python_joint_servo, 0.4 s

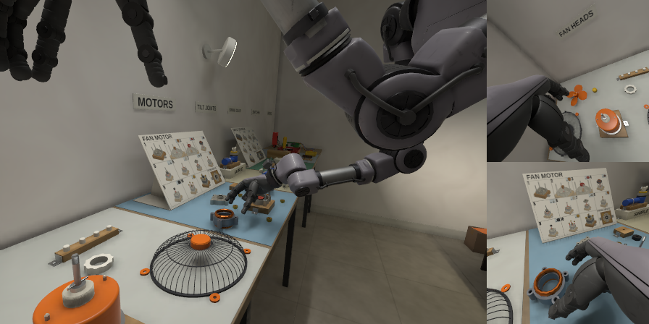R joints -16 5 93 -30 -32 100, 444 -334 66, 57 29 -77, 45 -89 0, 87, tips 15 -4 125, 25 98 126, 5 98 126, -11 40 66, -27 37 59. L joints 40 -20 98 -20 -101 -3, 603 157 394, 0 0 -100, -100 0 0, 96, tips 15 12 123, 26 -105 124, 5 -106 125, -16 -106 122, -40 -102 103. Torso joints 605. Base. Camera 468 399 360, -5 -98 -20, -100 4 5
right.servo_j([-0.287, 0.084, 1.630, -0.532, -0.558, 1.742])
right.gripper.move(0.087)
right.move_thumb(0.015, -0.004, 0.125)
right.move_index(0.025, 0.098, 0.126)
right.move_middle(0.005, 0.098, 0.126)
right.move_ring(-0.011, 0.040, 0.066)
right.move_little(-0.027, 0.037, 0.059)
left.servo_j([0.705, -0.350, 1.712, -0.356, -1.762, -0.049])
left.gripper.move(0.096)
left.move_thumb(0.015, 0.012, 0.123)
left.move_index(0.026, -0.105, 0.124)
left.move_middle(0.005, -0.106, 0.125)
left.move_ring(-0.016, -0.106, 0.122)
left.move_little(-0.040, -0.102, 0.103)
torso.move(0.605)
base.move(0.000, 0.000, 0.000)

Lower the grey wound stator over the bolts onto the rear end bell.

right.servo_j([-0.262, 0.067, 1.593, -0.563, -0.551, 1.761])
right.move_ring(-0.012, 0.040, 0.065)
left.servo_j([0.707, -0.348, 1.711, -0.354, -1.763, -0.049])
